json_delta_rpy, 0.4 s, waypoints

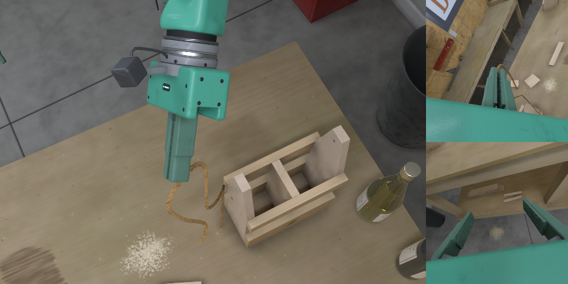R 309 -233 64, 53 62 -58, 73 -68 -6, 104. L 672 499 658, 84 7 -54, -38 -63 -67, 4. Camera 820 600 1188, -37 -12 -92, -25 97 -3

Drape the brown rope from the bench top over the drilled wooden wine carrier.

{"right": {"position": {"x": 0.0, "y": 0.1, "z": 0.1}, "rotation": {"roll": 0.0, "pitch": 0.0, "yaw": -0.1}}, "left": {"position": {"x": 0.3, "y": 0.0, "z": -0.3}, "rotation": {"roll": 0.0, "pitch": -0.1, "yaw": 0.0}, "grip": 0.00}}
